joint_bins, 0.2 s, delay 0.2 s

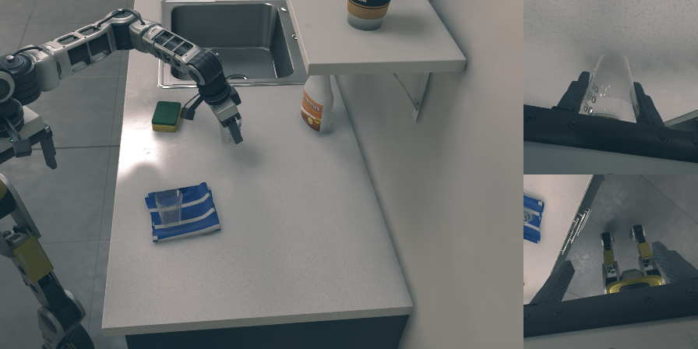R joints 128 7 -89 87 -53 96 -98, 339 41 1182, 0 0 -100, 0 -100 0, 110. L joints 87 91 -81 99 73 -90 -108, 378 559 997, 13 29 -95, -90 43 0, 58. Torso joints 411. Camera 1107 -290 1915, -43 58 -69, 78 63 4

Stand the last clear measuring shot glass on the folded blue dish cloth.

128 128 128 128 128 128 128 255 152 111 104 143 131 119 160 110 128
